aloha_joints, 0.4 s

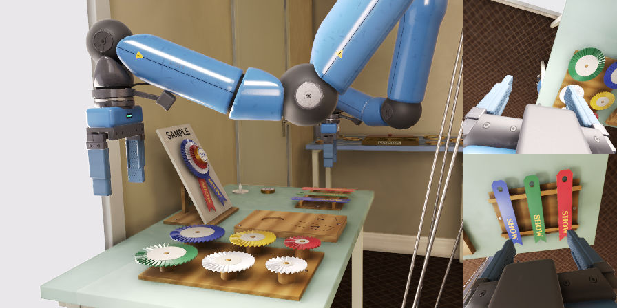R joints 49 7 99 0 -106 -49, 342 -513 131, 0 0 -100, 0 -100 0, 94. L joints 14 29 84 0 -113 -14, 579 341 228, 0 0 -100, 0 -100 0, 94. Torso joints 845. Base. Camera 154 1005 375, 32 -94 -14, -95 -32 -4
[0.250, 0.505, 1.475, 0.000, -1.980, -0.250, 1.00, 0.849, 0.118, 1.732, 0.000, -1.850, -0.847, 1.00, 0.845, 0.000, 0.000, 0.000]

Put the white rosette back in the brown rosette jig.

[0.253, 0.502, 1.480, 0.001, -1.981, -0.252, 1.00, 0.850, 0.113, 1.742, 0.001, -1.852, -0.848, 1.00, 0.845, 0.050, -0.053, 0.039]
